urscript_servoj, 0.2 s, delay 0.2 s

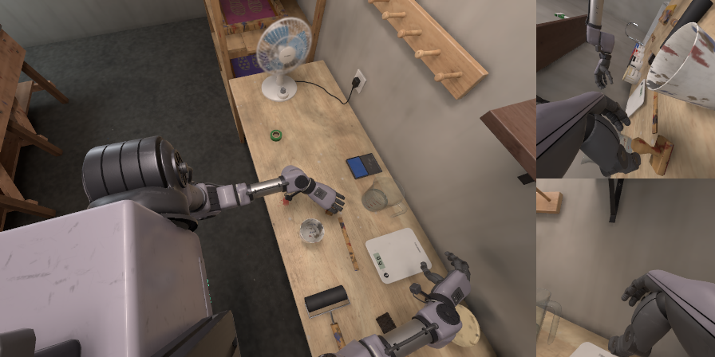R joints 31 -6 55 56 -27 -39, 712 -71 189, 42 53 -74, 85 5 52, 60, tips 15 9 124, 24 85 126, 5 84 125, -14 85 122, -36 85 110. L joints -4 12 93 64 -45 -94, 491 224 95, 56 -7 -82, -39 86 -34, 46, tips 15 -17 124, 23 -77 126, 5 -77 125, -14 -78 122, -35 -78 109. Torso joints 712. Base. Camera 177 57 921, 11 39 -91, 96 -28 0
servoj([0.5393, -0.1112, 0.9641, 0.9778, -0.4710, -0.6816]) # right
rq_move(95) # right
set_thumb([0.015, 0.009, 0.124]) # right
set_index([0.024, 0.085, 0.126]) # right
set_middle([0.005, 0.084, 0.125]) # right
set_ring([-0.014, 0.085, 0.122]) # right
set_little([-0.036, 0.085, 0.110]) # right
servoj([-0.0750, 0.2055, 1.6166, 1.1206, -0.7885, -1.6320]) # left
rq_move(134) # left
set_thumb([0.015, -0.017, 0.124]) # left
set_index([0.023, -0.077, 0.126]) # left
set_middle([0.005, -0.077, 0.125]) # left
set_ring([-0.014, -0.078, 0.122]) # left
set_little([-0.035, -0.078, 0.109]) # left
set_torso([0.712])
set_base([0.000, 0.000, 0.0000])

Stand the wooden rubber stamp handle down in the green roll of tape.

set_ring([-0.015, 0.085, 0.122]) # right
servoj([0.0080, 0.1859, 1.4499, 1.1830, -0.7672, -1.7506]) # left
